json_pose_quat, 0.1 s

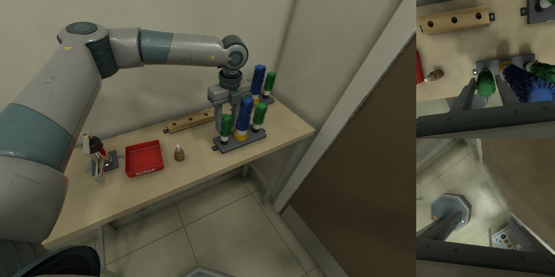R 334 -476 251, 0 0 -100, 0 -100 0, 128. L 620 82 115, 0 0 -100, 65 -76 0, 53. Base. Head 15 47. Camera 132 18 561, 66 18 -73, 26 -97 0
{"right": {"position": [0.334, -0.476, 0.251], "rotation": [0.001, -1.000, 0.000, 0.001], "gripper": 0.128}, "left": {"position": [0.620, 0.082, 0.115], "rotation": [0.000, -0.938, -0.347, 0.001], "gripper": 0.053}, "base": [0.000, 0.000, 0.000], "head": [0.260, 0.813]}

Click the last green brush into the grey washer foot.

{"right": {"position": [0.335, -0.476, 0.251]}, "left": {"position": [0.620, 0.082, 0.137], "rotation": [0.001, -0.938, -0.347, 0.001]}}
